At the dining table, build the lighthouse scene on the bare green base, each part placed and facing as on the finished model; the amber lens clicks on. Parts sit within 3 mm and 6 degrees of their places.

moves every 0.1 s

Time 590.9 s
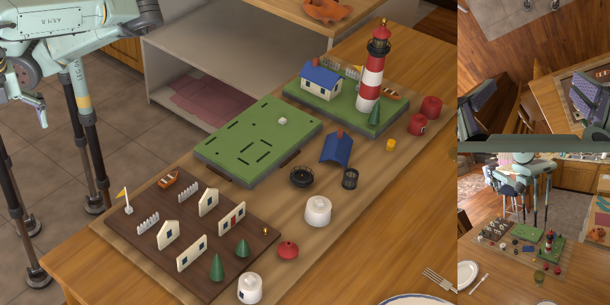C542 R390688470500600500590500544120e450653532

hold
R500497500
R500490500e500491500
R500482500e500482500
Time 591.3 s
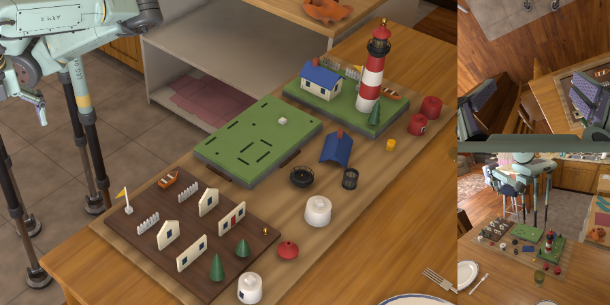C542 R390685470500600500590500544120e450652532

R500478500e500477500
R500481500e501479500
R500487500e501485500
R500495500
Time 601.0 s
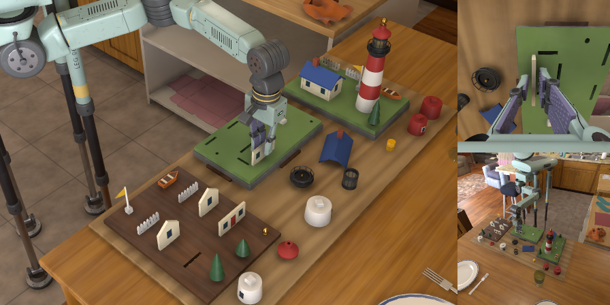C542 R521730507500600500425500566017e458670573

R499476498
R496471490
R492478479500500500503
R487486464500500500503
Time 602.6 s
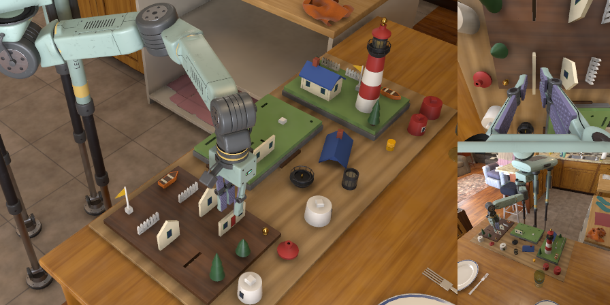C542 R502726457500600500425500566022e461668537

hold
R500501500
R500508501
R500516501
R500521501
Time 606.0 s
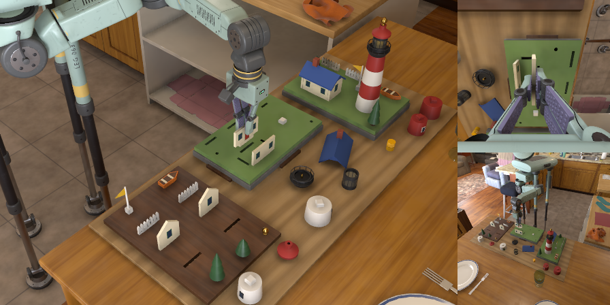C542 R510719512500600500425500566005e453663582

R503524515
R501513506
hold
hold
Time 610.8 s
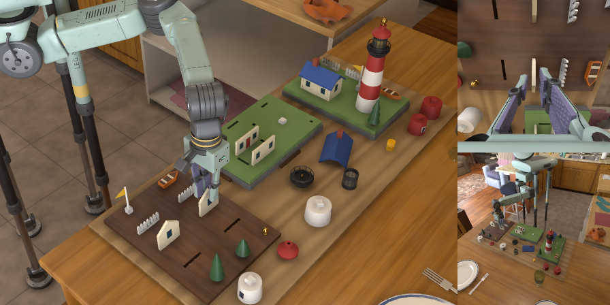C542 R489728468500600500424500566020e461665554

hold
R500499500500500500480
hold
hold
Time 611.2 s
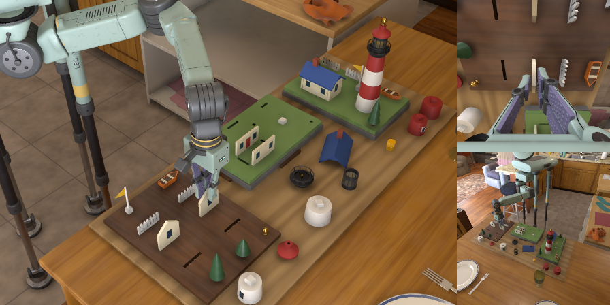C542 R489728468500600500424500566008e461665554

hold
hold
hold
hold
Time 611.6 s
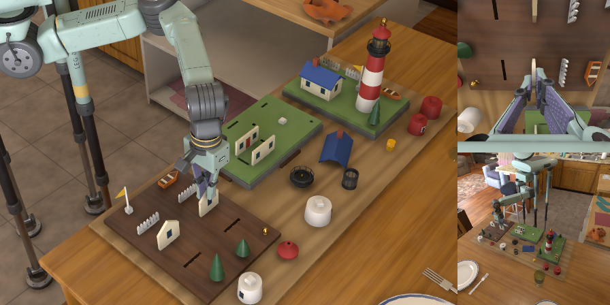C542 R489728468500600500424500566005e461665554

hold
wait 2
R500492500
R501484502500499500500
R507477510500494500500
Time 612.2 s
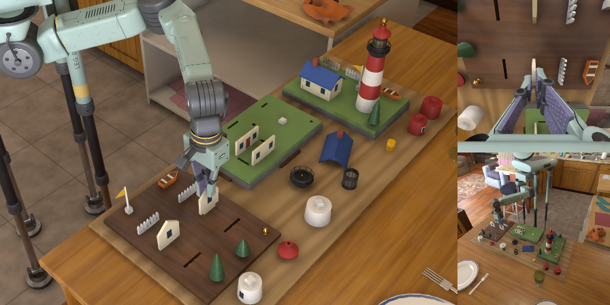C542 R489726468500600500424500566005e460664554

R514476520500488500500
R522473532500480500500
R528472541500475500500
R531473545500473500500
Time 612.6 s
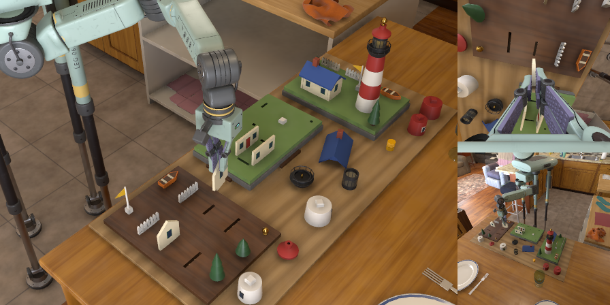C542 R497714480500600500411500545005e458658562

R532474547500472500500
R531475545500472500500
R531475546501472500500
R532475546501472500500e495496511
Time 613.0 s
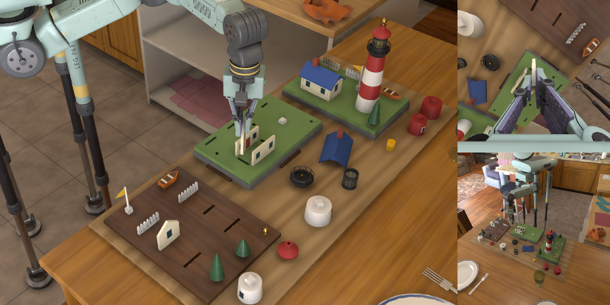C542 R510704499500600499400500506005e454654570

R532477546501471500500e497501509
R530484544500470500500
R528493542500468500500
R523511534501467500500
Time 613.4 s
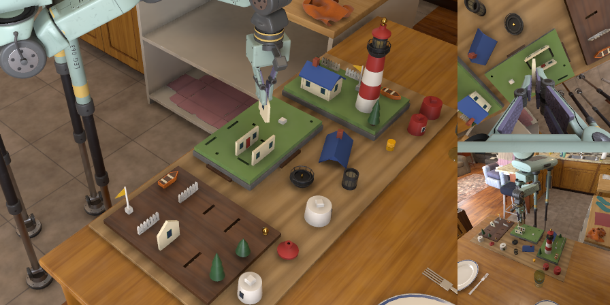C542 R522697517499600499407499464005e453654573

R516530522501469500500
R508546511501472499500
R501551503500476499500
R495541495500484499500
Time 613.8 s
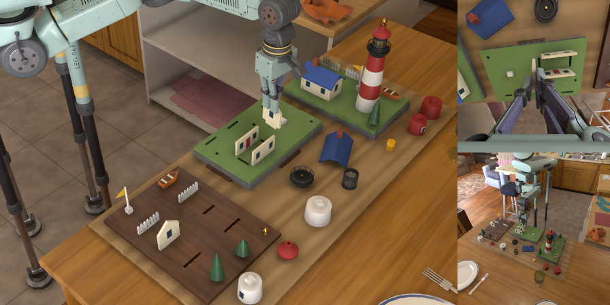C542 R526712523500600500428500430005e454659577

R492526490500491500500
R494511492
hold
hold
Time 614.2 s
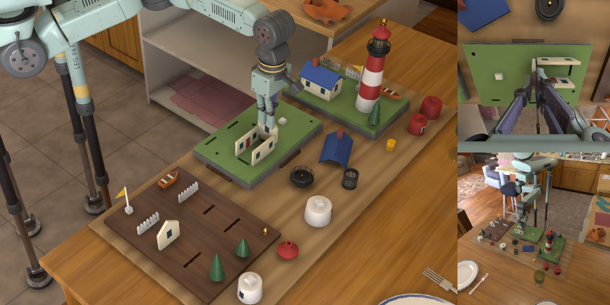C542 R524720521500600501434500425005e454662578

hold
R499500499
R499502498
R499504498
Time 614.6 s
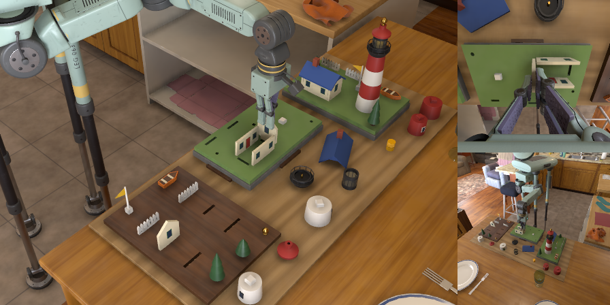C542 R524720520500600500434500425005e454662578

R499505499
R500505500
R500505501
R500505500
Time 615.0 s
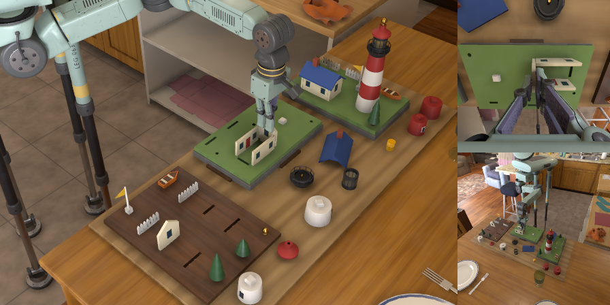C542 R524722520500600500434500425005e455663578

R500505500
R500504500
hold
R500501500
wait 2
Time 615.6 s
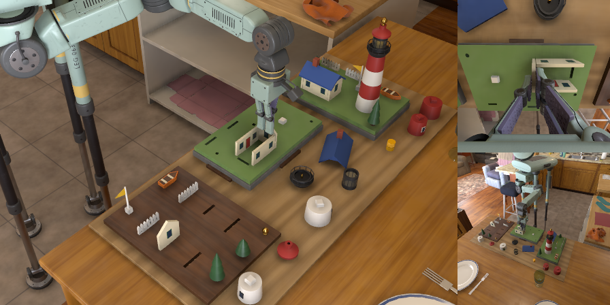C542 R524723520500600500434500425005e455663578

R500500500499500500511
hold
hold
hold
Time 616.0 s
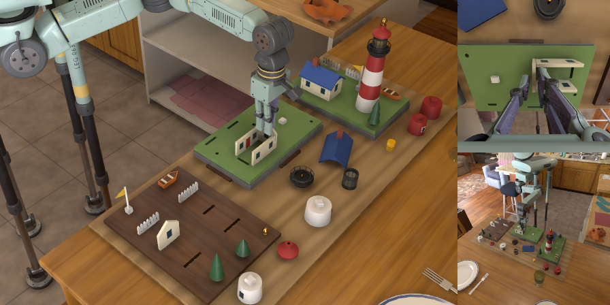C542 R524723520500600500434500425017e455664579

hold
hold
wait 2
R500487500
R499475499500501500500
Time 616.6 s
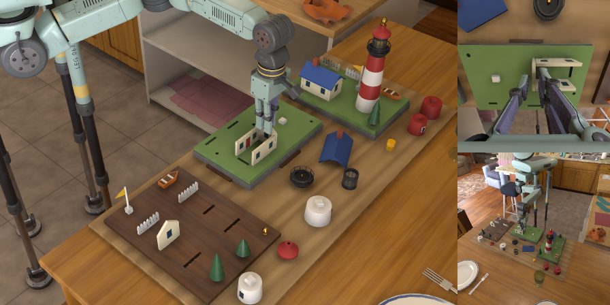C542 R524720520500600499434499425017e454663579

R494467492500507500500
R488469483500514500500
R478474470500522500500
R471480461500527500503
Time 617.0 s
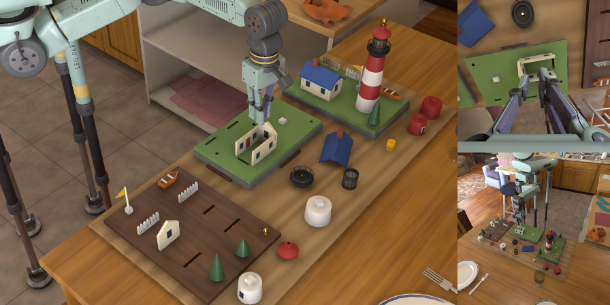C542 R519710514500600499422500438017e454657576

R466490454500530500503
R465499451500530500500
R464506451500529500500
R464509452500527500500
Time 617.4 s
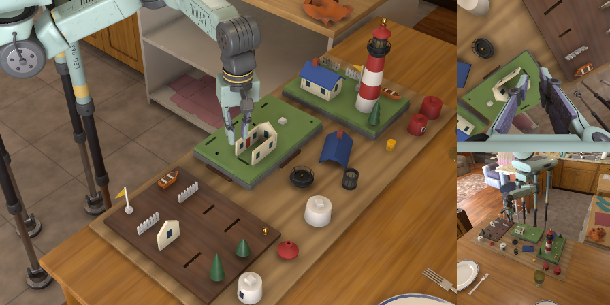C542 R503709492500600500402500480020e455656570

R464510452500527501500
R465509451500528501500
R464509451500528500500
R464509451500527500500
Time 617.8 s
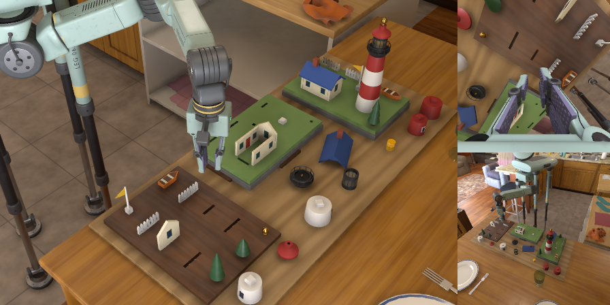C542 R488712472500600500402500519020e458658559

R464510451500527500500
R466510453500527500503
R466511453499527500500
R468510457499524500500
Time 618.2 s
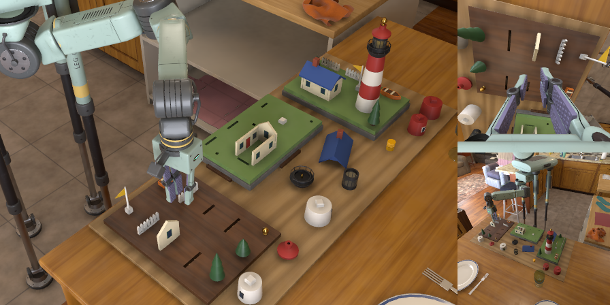C542 R474717453500600500416500554023e460661543

R476510467500518500500
R483509478500512500500
R493506490
R497502497499502501500
